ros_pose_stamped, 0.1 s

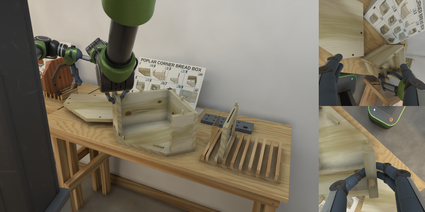R 621 20 180, -2 2 -100, -50 86 3, 14, tips 0 -17 144, 12 14 146, -12 14 146. L 708 174 260, 26 -57 -78, 5 -80 60, 126, tips 0 75 145, 12 -74 147, -12 -74 147. Base. Camera -421 -355 654, 90 15 -42, 18 -98 2
right_pose: {position: {x: 0.6210, y: 0.0200, z: 0.1800}, orientation: {x: 0.260, y: -0.966, z: -0.012, w: 0.008}}
right_gripper: {position: 0.0136}
right_thumb: {thumb_x: 0.0000, thumb_y: -0.0166, thumb_z: 0.1444}
right_index: {index_x: 0.0115, index_y: 0.0140, index_z: 0.1463}
right_middle: {middle_x: -0.0115, middle_y: 0.0143, middle_z: 0.1461}
left_pose: {position: {x: 0.7084, y: 0.1745, z: 0.2598}, orientation: {x: 0.941, y: 0.065, z: 0.116, w: 0.313}}
left_gripper: {position: 0.1261}
left_thumb: {thumb_x: 0.0000, thumb_y: 0.0752, thumb_z: 0.1454}
left_index: {index_x: 0.0115, index_y: -0.0741, index_z: 0.1465}
left_middle: {middle_x: -0.0115, middle_y: -0.0741, middle_z: 0.1465}
base: {forward: 0.0000, left: 0.0000, turn_left: 0.000}

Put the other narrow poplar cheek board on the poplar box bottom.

right_pose: {position: {x: 0.6213, y: 0.0203, z: 0.1800}, orientation: {x: 0.259, y: -0.966, z: -0.012, w: 0.008}}
right_gripper: {position: 0.0000}
right_thumb: {thumb_x: 0.0000, thumb_y: -0.0035, thumb_z: 0.1394}
right_index: {index_x: 0.0115, index_y: 0.0012, index_z: 0.1415}
right_middle: {middle_x: -0.0115, middle_y: 0.0024, middle_z: 0.1412}
left_pose: {position: {x: 0.7085, y: 0.1747, z: 0.2599}, orientation: {x: 0.941, y: 0.065, z: 0.116, w: 0.313}}
base: {forward: 0.0001, left: 0.0000, turn_left: 0.000}
